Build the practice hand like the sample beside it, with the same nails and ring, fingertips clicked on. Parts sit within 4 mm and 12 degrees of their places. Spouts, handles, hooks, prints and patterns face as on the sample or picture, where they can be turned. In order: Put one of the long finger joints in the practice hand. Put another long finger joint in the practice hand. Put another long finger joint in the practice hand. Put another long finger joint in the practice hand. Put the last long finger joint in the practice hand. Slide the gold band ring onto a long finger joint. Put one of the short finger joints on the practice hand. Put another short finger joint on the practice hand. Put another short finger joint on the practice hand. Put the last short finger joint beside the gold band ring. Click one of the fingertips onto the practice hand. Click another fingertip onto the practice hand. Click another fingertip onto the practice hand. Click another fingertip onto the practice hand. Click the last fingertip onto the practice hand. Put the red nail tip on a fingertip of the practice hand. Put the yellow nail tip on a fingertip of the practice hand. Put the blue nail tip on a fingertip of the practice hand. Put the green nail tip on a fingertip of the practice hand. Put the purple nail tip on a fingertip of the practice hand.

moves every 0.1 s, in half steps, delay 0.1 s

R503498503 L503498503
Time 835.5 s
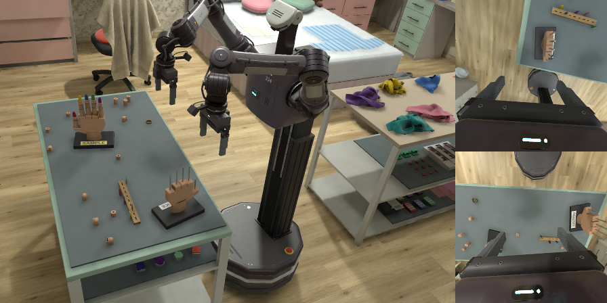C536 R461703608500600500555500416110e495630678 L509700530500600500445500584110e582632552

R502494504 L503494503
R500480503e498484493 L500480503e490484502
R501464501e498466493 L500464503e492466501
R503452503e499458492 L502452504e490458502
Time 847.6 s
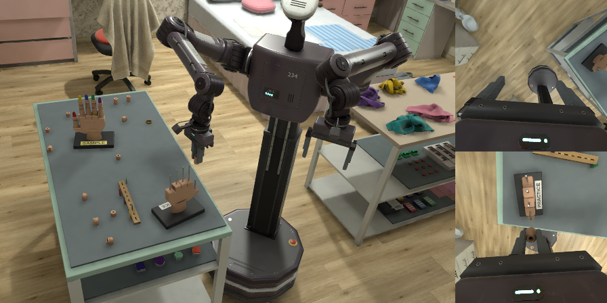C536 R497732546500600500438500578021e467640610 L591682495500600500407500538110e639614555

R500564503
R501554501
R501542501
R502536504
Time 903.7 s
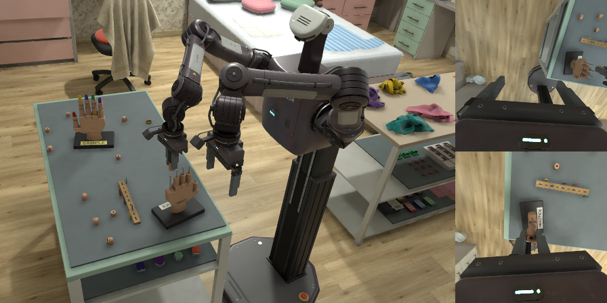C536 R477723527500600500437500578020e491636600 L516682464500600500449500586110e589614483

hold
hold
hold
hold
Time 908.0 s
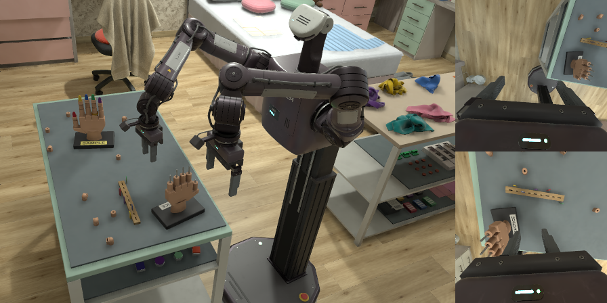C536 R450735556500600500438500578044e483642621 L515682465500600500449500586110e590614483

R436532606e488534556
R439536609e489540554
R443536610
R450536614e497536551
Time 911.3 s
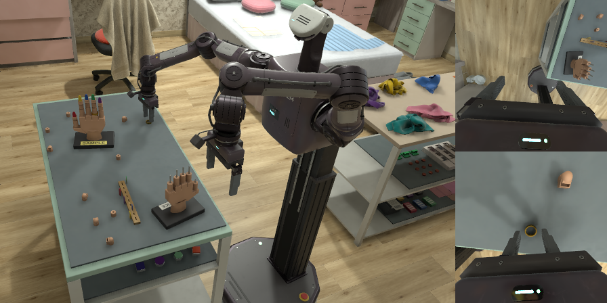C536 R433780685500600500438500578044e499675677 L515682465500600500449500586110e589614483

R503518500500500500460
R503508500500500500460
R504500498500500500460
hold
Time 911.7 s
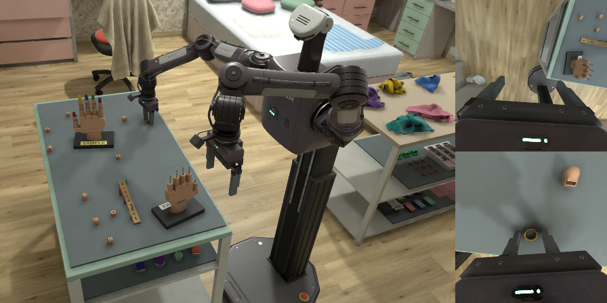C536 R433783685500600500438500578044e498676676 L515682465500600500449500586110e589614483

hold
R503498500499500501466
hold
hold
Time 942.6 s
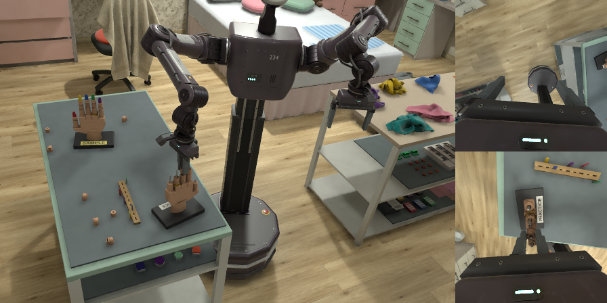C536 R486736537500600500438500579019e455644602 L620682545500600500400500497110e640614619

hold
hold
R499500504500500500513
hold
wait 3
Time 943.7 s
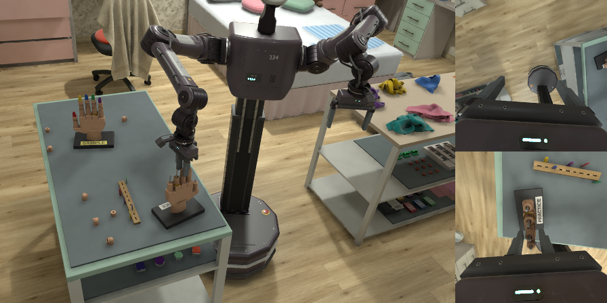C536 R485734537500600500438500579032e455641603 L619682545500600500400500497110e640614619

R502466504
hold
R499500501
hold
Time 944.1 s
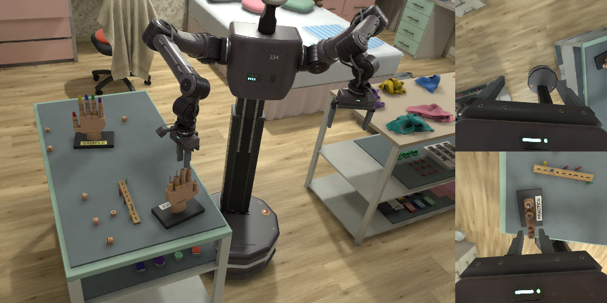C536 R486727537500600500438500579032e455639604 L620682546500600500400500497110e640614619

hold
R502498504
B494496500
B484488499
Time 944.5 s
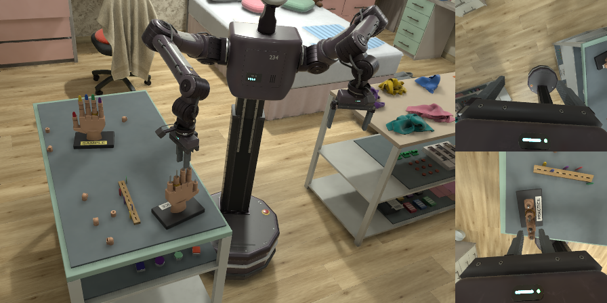C536 R485727537500600500438500579032e455639605 L620682546500600500400500497110e640614620

B474480499
B465473498
B457468497
B453465496
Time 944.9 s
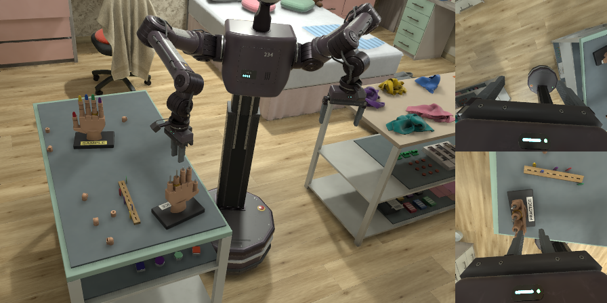C536 R475727550500600500438500579032e442639620 L609682558500600500400500498110e628614635

B452464497
B453465497
B457468498
B464472498
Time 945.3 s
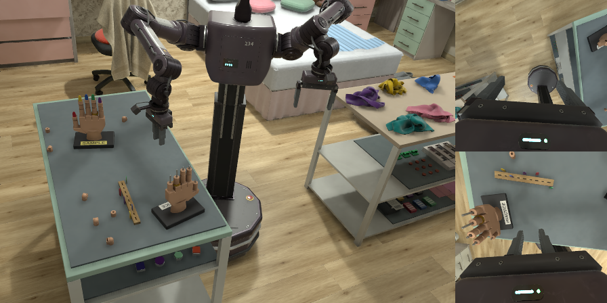C536 R457727572500600500439500580032e426639641 L591682579500600500400500499110e611614653

B472478498
B481486498
B491494499
hold
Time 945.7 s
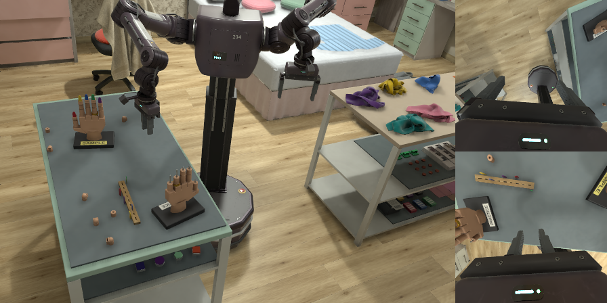C536 R447727584501600500440501580032e419639650 L581682590501600500400501499110e603614662

hold
hold
hold
hold
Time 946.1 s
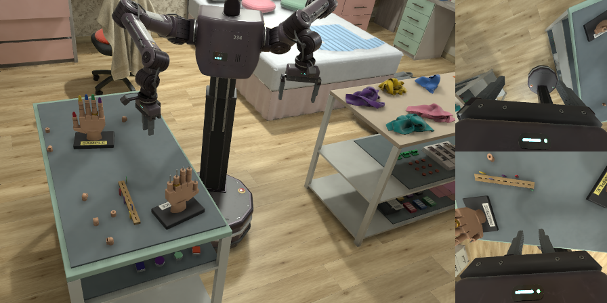C536 R449727582500600500440500580032e419639650 L583683588500600501400500499110e604614662

hold
hold
hold
hold
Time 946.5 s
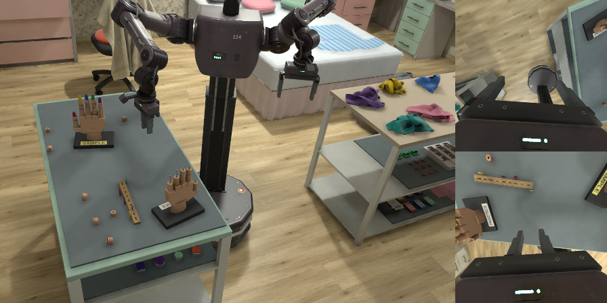C536 R447727583500600500440500580032e419639651 L582682589500600500400500499110e604614662

R463508505500506500505
R423518509500510500500
R395528513500514500500
R382532516500516500500
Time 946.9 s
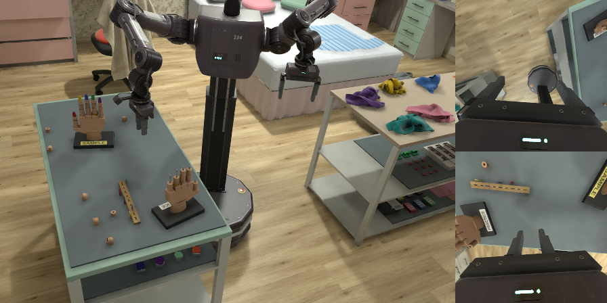C536 R437730584500600500444500583032e413643654 L582682589500600500400500499110e604614662

R379534519500516500500
R385534521499516501500
R388534527499518501500
R389534532500518500500e470542522
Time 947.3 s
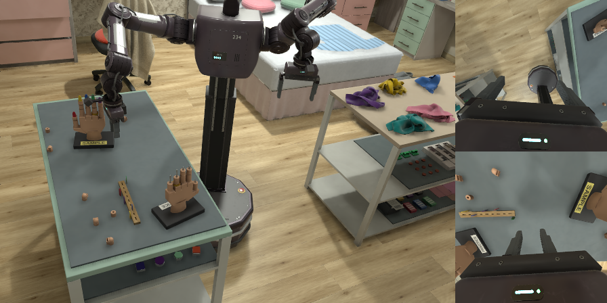C536 R410738588500600500455500589037e405649661 L582682589500600500400500499110e604614662

R387534537500518500500e473544521
R389536541499518501500e477540520
R394536545499518501500e481536518
R397536550500520500500e487536512
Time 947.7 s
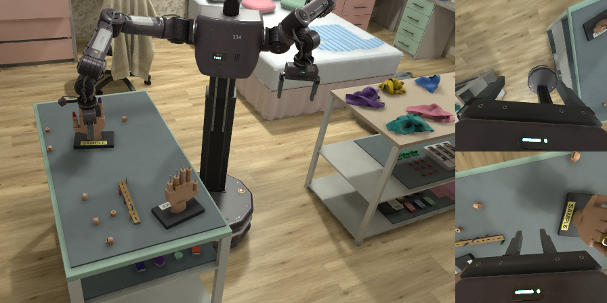C536 R385747596501600500468501595037e398658667 L582682589500600500400500499110e604614662

R398536554499520501500e487536515
R402538560500520503500e489534512
R403538567501520501500e492530506
R408538571500518500500e495530503
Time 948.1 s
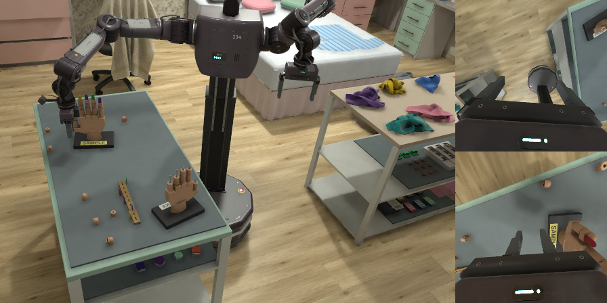C536 R362756608500600500483500599037e395665671 L582682589500600500400500499110e604614662

R414538576499518501500e496534510
R417538582499520501500
R420538587500520500500
R425536588500520500500
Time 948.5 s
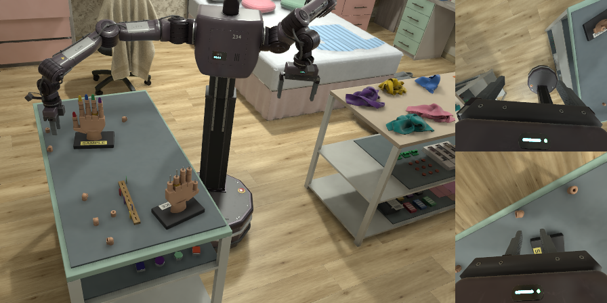C536 R342765625501600500498500600037e394673673 L582682589500600500400500499110e604614662

R434534586500518503500
R447532581500516503500
R464528565500512500500
R478522542500508500500
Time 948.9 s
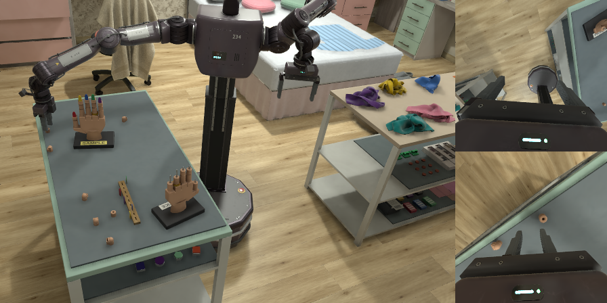C536 R327773643500600500511500599037e395681674 L582682589500600500400500499110e604614662

R493512520
R501502508
hold
hold
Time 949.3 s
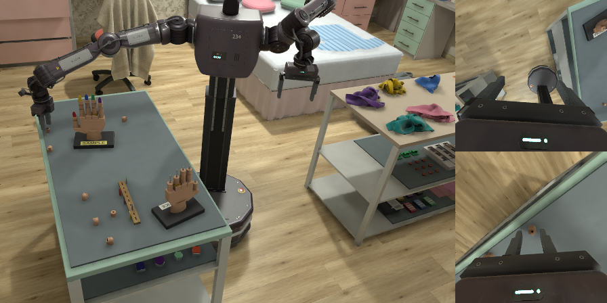C536 R325776647500600500514500599037e395683674 L582682589500600500400500499110e604614662

hold
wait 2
R504496504
hold
hold
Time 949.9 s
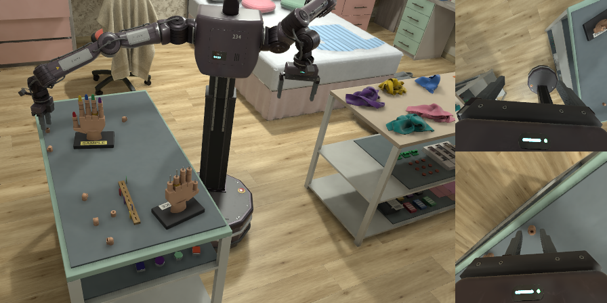C536 R325776647500600500514500599037e395682674 L582682589500600500400500499110e604614662

hold
R504510504
R506524505
R507526504
R506520502499500501464
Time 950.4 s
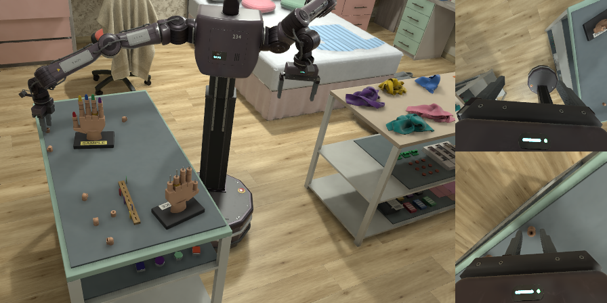C536 R325779647500600500514500599037e396685674 L582682589500600500400500499110e604614662

hold
R504500504
hold
hold
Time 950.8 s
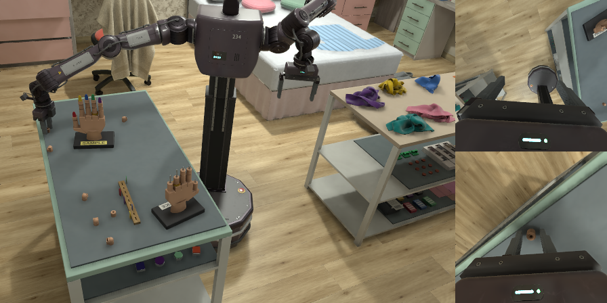C536 R325782647500600500514500599025e395685675 L582682589500600500400500499110e604614662

R503496503
R504492501
R508470494500498500500
R516446482500494500500
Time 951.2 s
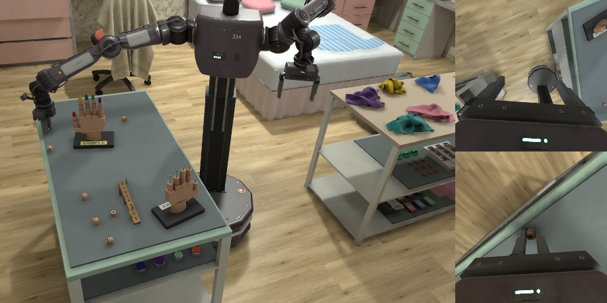C536 R325781647500600500513500599019e395684675 L582682589500600500400500499110e604614662

R534436455500486500500
R553432432500478500500
R566430425500476500500
R573430426500474500500
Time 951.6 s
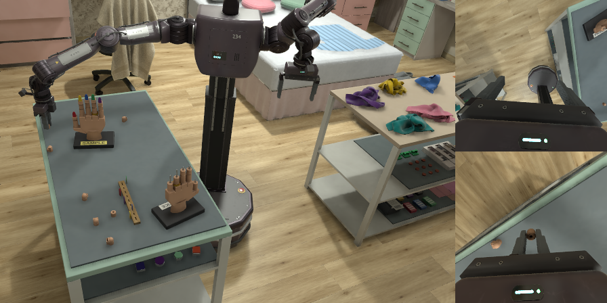C536 R333767634500600500501500600019e393673676 L582682589500600500400500499110e604614662

R580428434501472499500
R584428441501474499500
R590430449500474500500
R596432454500474500500
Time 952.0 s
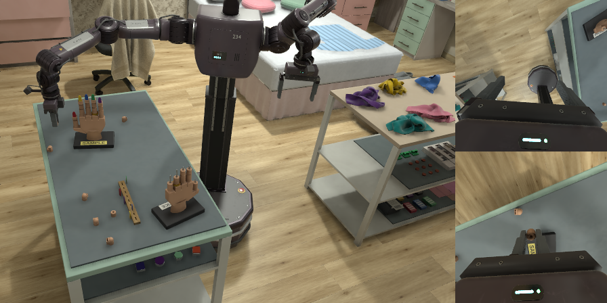C536 R351752620500600500480500598019e392666680 L582682589500600500400500499110e604614662

R602440460499474499500e504466498
R608450465500474497500e507456495
R616458475500474500500e507460495
R622468480500474500500e507468495
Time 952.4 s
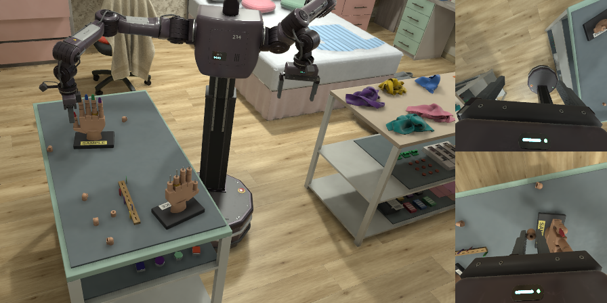C536 R373739611500600500461500592019e392659681 L582682589500600500400500499110e604614662

R624474487500474497500e508476488
R624476492500476497500e510476482
R623476497499476499500e512474481
R625476504500476500500
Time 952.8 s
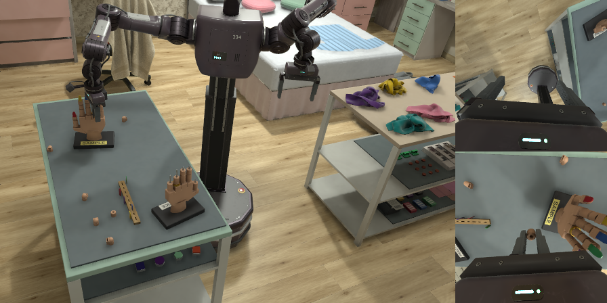C536 R400734608499600500444500583019e394654680 L582682589500600500400500499110e604614662

R627478508501478499500
R627480511500480497500
R627480514500480497500e523470465
R624480517501480499500e529466459
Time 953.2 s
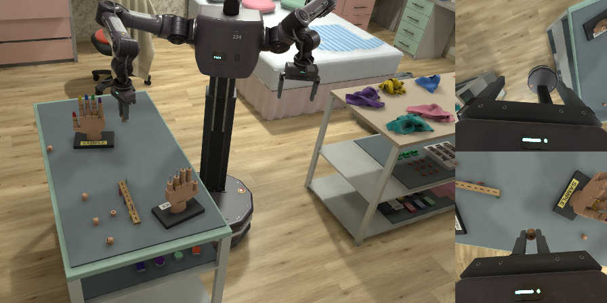C536 R427729609499600499431500572019e397648674 L582682589500600500400500499110e604614662

R617480518501482499500e533466457
R607484520500484497500e533470460
R583488518500488497500
R557492514500492497500
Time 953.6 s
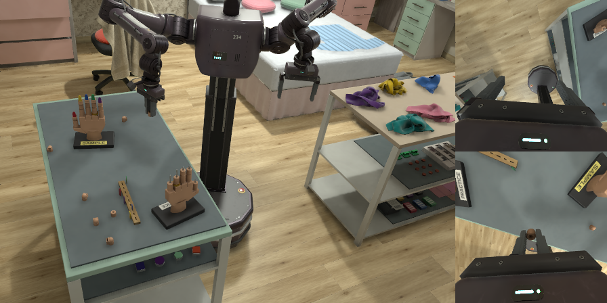C536 R451726613499600500422500562019e404642667 L582682589500600500400500499110e604614662

R530494508
R510498504500498500500
hold
hold
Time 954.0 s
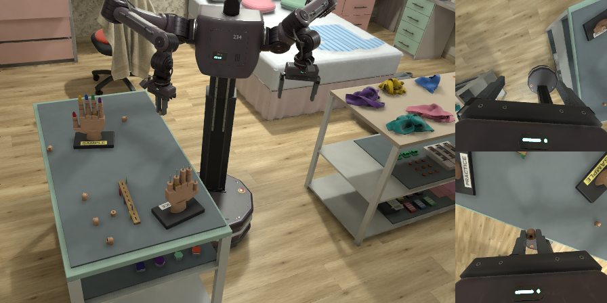C536 R457725614500600500420500560019e405641665 L582682589500600500400500499110e604614662

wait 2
R499498501
hold
R500498500
hold
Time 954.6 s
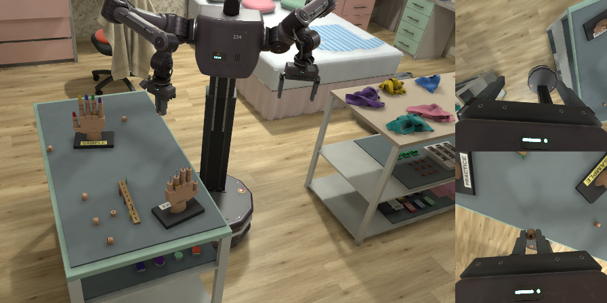C536 R457725614500600500420500560019e405641665 L582682589500600500400500499110e604614662

hold
hold
B501501499
B505503498
B511507496
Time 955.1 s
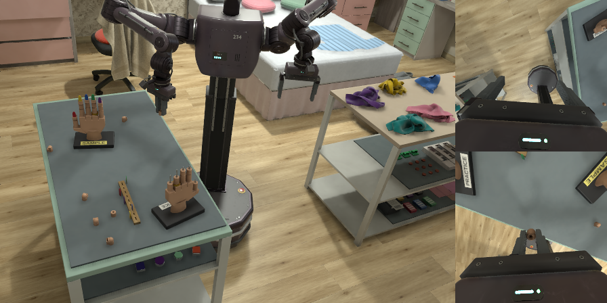C536 R457725614500600500420500560019e406641664 L582682589500600500400500500110e604614661

B517511493
B523514491
R504500498 B528517489
B532520487
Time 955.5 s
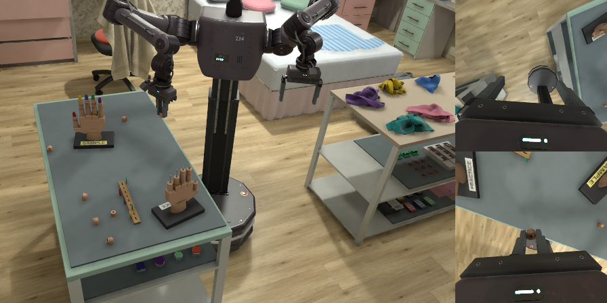C536 R459725607500600500421500562019e410641658 L584682579500600500400500502110e608614649

B536523485
B540525484
B543527483
B545528482
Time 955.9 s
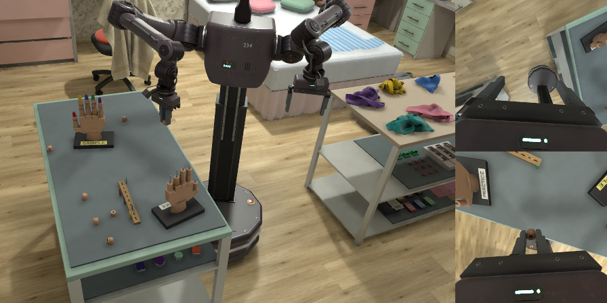C536 R464725593500600500424500565019e418641646 L588682559500600500400500507110e616614627

B548529480
B550530480
B550531480
B549531480
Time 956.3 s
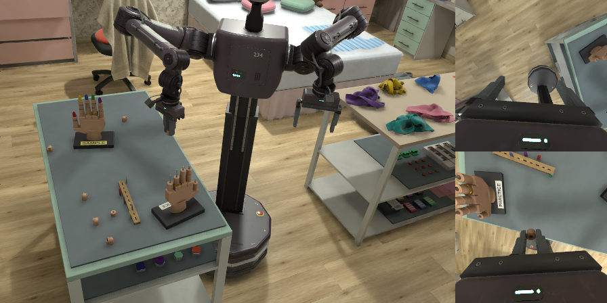C536 R470725575500600500428500570019e427641630 L591682533500600500401500513110e623614599

B549530480
B548530481
B546529481
B542526482
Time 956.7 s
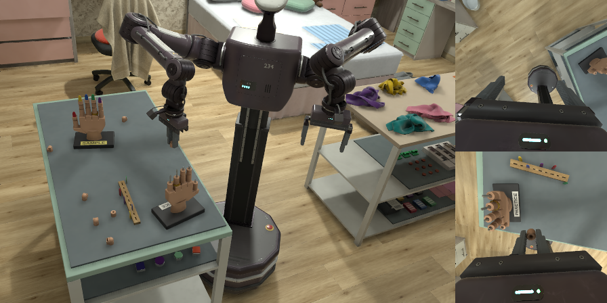C536 R475725557500600500433500574019e435641615 L593682508500600500402500519110e629614572

B539524484
B536522486
B532520487
B527517489
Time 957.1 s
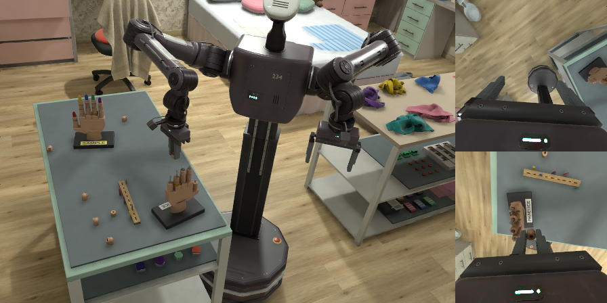C536 R478725542500600500437500577019e440641603 L593682487500600500403500523110e633614551

B521514491
B516510494
B511507496
hold
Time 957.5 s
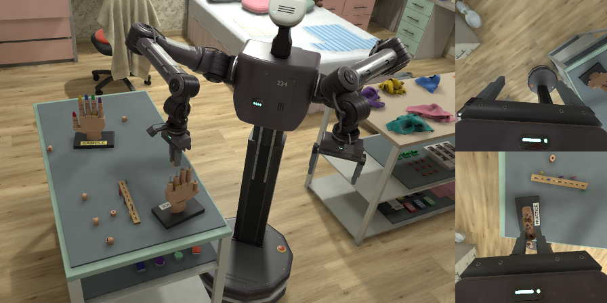C536 R479725534500600500439500579019e442641597 L593682476500600500403500526110e634614541

hold
hold
hold
hold
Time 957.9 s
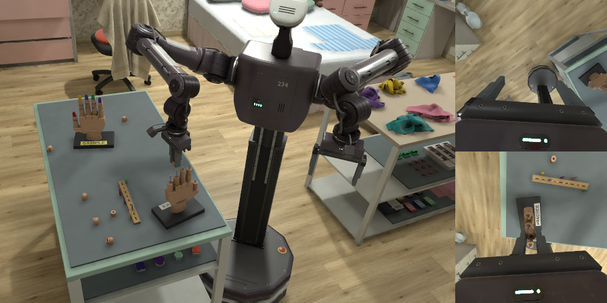C536 R479725534500600500439500579019e442641597 L593682477500600500403500526110e634614541

hold
hold
hold
hold
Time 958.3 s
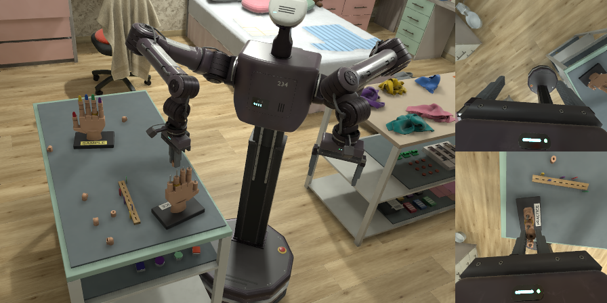C536 R479725533500600500439500579019e443641597 L593682476500600500403500526110e634614541

R510498501
R517500499500498500500
R513502498
R506506500
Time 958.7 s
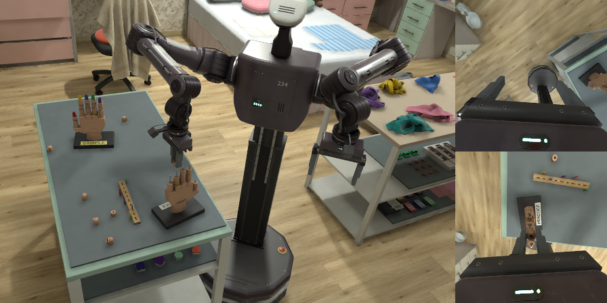C536 R481726533500600500438500578019e443641595 L593682476500600500403500526110e634614541

R501518501
R500532503
R500538503
R502536504
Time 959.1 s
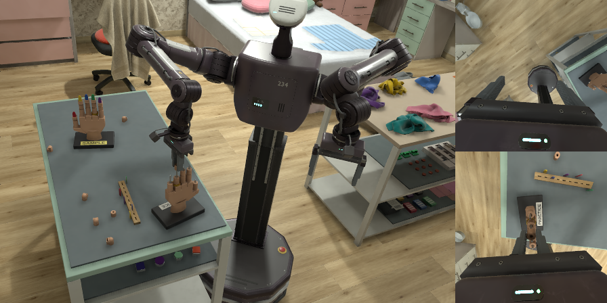C536 R481731533500600500438500578019e443643593 L593682476500600500403500526110e634614541

R500528503
R500520503
R502510504
hold
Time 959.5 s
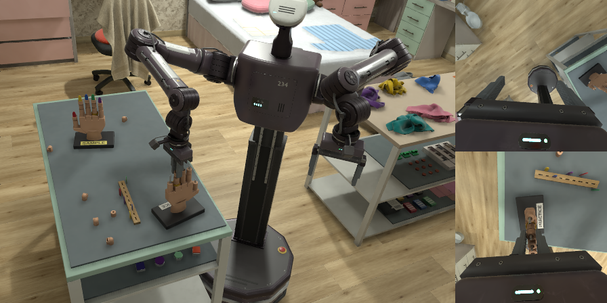C536 R481737533500600500438500578019e442645592 L593682476500600500403500526110e634614541

hold
R500500503500500500512
hold
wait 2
R501498501
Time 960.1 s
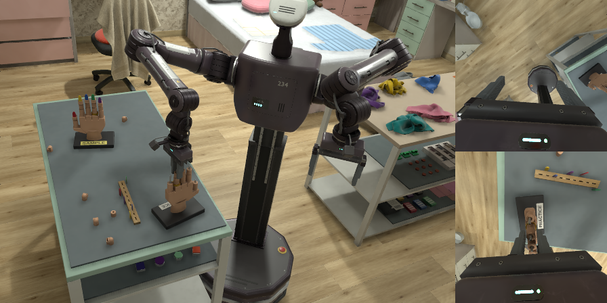C536 R481737533500600500438500578031e442646592 L593682476500600500403500526110e634614541

hold
R501492501
R501468501
R496446502500500500505e506476508
